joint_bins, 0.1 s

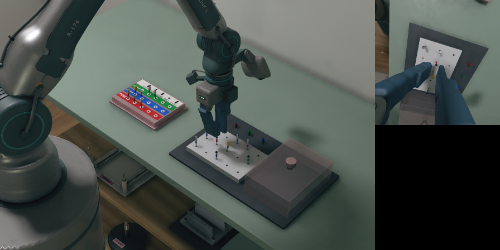R joints 18 36 115 -7 28 83, 496 -168 78, 0 -6 -100, 100 -8 1, 15. Torso joints 202. Camera -487 -834 1081, 60 47 -64, 62 -78 1

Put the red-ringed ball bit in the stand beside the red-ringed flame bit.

126 129 129 119 125 138 34 128
